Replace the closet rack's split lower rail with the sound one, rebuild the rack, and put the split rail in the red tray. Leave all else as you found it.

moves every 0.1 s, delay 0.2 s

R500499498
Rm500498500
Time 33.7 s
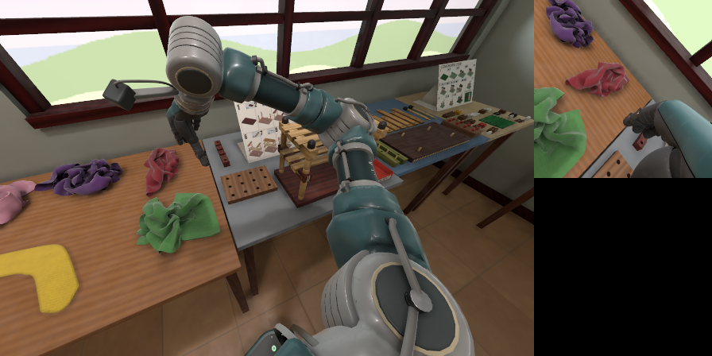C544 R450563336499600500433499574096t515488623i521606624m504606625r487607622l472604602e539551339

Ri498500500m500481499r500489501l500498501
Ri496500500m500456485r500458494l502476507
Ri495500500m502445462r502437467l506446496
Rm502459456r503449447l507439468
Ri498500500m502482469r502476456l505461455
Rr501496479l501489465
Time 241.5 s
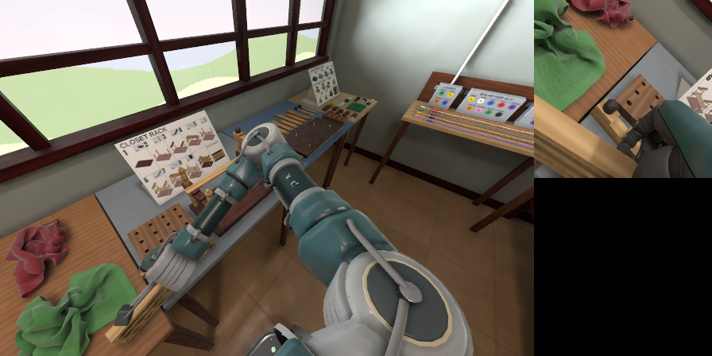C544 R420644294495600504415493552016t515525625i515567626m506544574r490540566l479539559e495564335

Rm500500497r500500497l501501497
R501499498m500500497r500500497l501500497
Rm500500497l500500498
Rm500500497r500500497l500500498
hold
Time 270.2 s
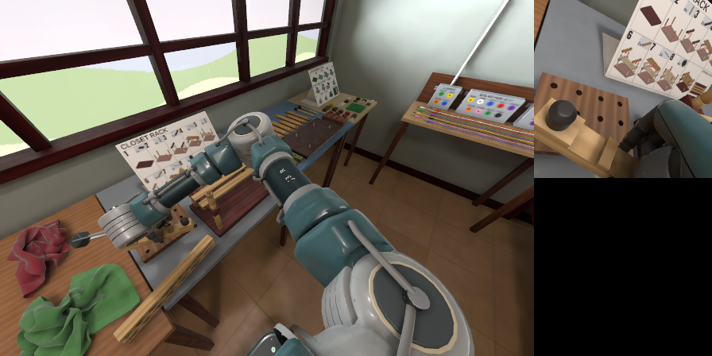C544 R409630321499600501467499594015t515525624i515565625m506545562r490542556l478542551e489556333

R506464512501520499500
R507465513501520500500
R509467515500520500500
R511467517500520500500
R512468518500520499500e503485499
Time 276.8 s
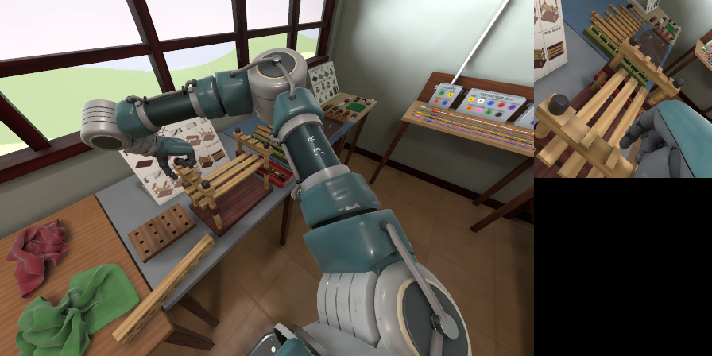C544 R431589346499600502552499585026t515518624i515575625m506543574r490540566l479539559e500528332

R493511467500481500500
R494514470500481500500
R494516471501480500500
R494518472501480500500
R494519473501481500500
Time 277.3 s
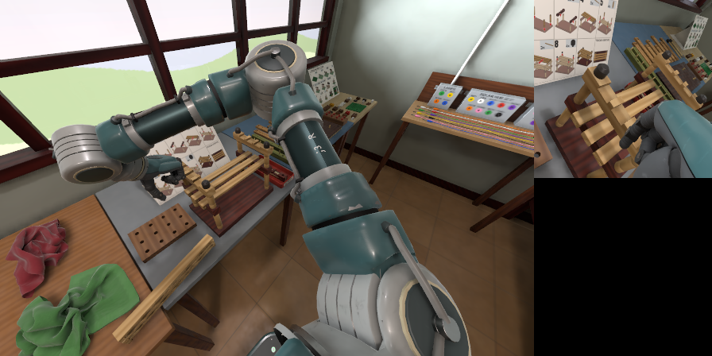C544 R427592330499600503521498598026t515518624i515575625m506543574r490540566l479539559e499526331

R495519474500481500500e497505501
R495519476500481500500
R496520477501481500500
R496522477501481500500
R496523478500480501500
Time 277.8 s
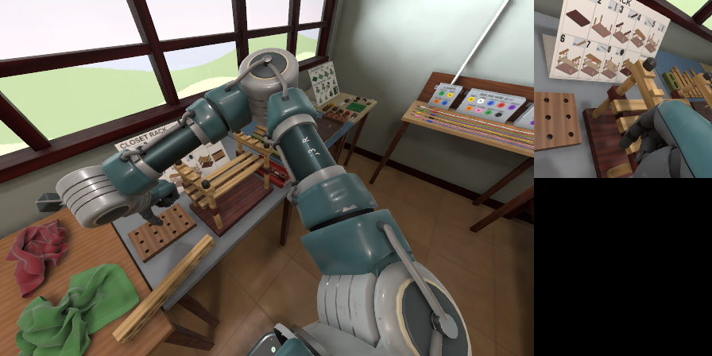C544 R425600318499600504490496599026t515518624i515575625m506543574r490540566l479539559e497529331

R496524478500480501500
R497526479501481500500e495511502
R497527480501481500500e494512501
R497528480500480501500e497513502
R497530481500480501500
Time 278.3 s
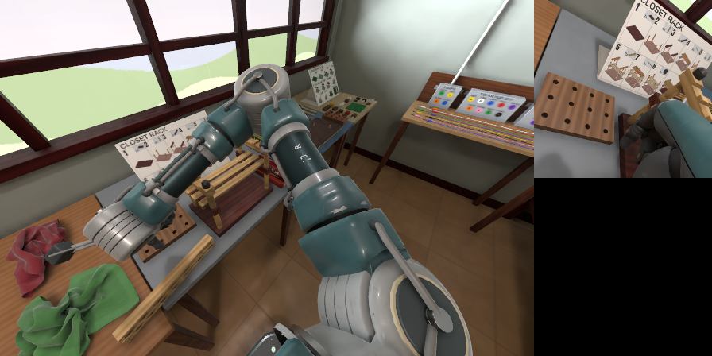C544 R422614307497600504454495589026t515518624i515575625m506543574r490540566l479539559e494535332

R498533482500481501500
R498535482501481501500
R498537483500482501500e495523502
R498536484500484501500e493521500
R499532488500488500500e496521501
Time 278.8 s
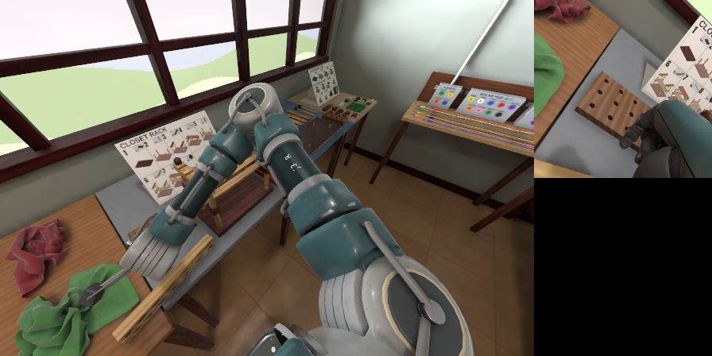C544 R421629298495600504427494568026t515518624i515575625m506543574r490540566l479539559e491544333

R500525492500493500500e497520500
R500515497e498511500
R500506498e499504500
Re500501500
R500500499
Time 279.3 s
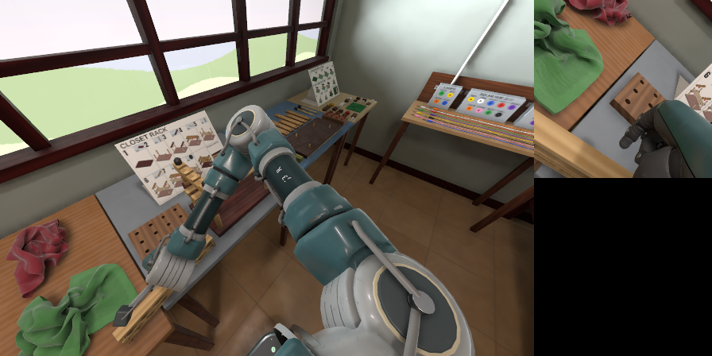C544 R420645293495600504416494553026t515518624i515575625m506543574r490540566l479539559e488553333

hold
R500501499
R500505499
R499510499
R499515500501499500500
R499518500e507526503
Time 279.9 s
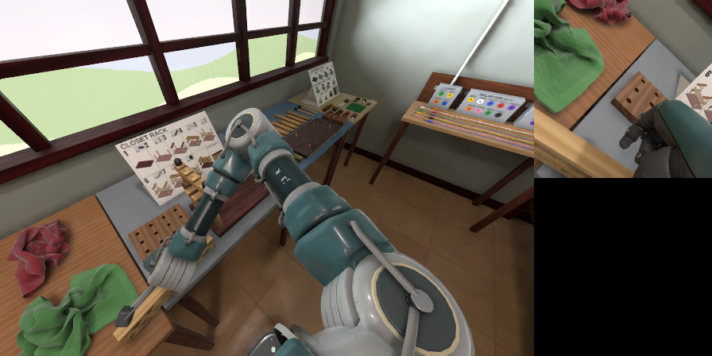C544 R420646294494600503416493554026t515518624i515575625m506543574r490540566l479539559e488555333

R499516500
R500512500
hold
R500502498
hold
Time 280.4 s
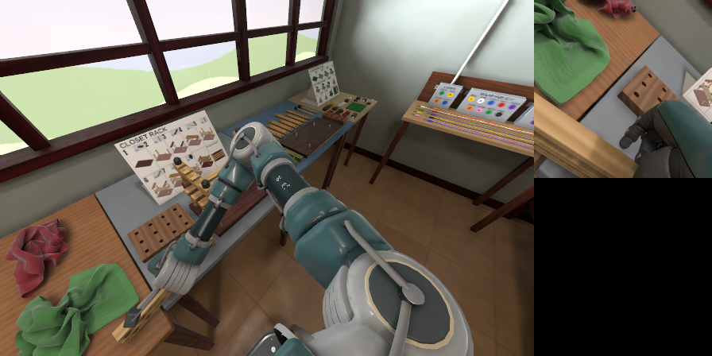C544 R420652294494600504415493553026t515518624i515575625m506543574r490540566l479539559e490563333

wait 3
R500500499
hold
hold
Rt500505500i500495500
hold
Ri500495500
Rt500504500i500495500
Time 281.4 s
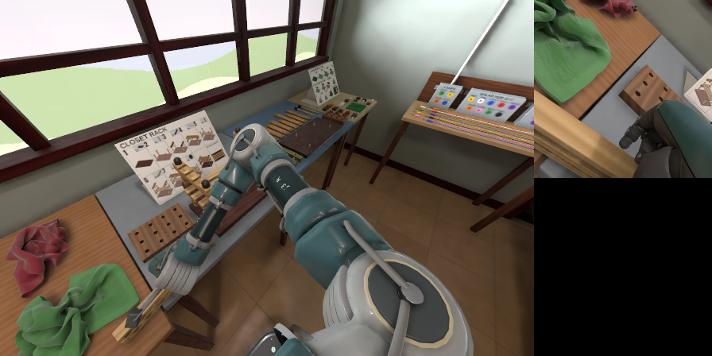C544 R420653294494600504415493553026t515518624i515575625m506543574r490540566l479539559e490563333

Ri500495500
Rt500504500i500494500
Rt500504500i500497500
Rt500502499i500496499
Rt500508498i501491497m500500498r500501498l500501499
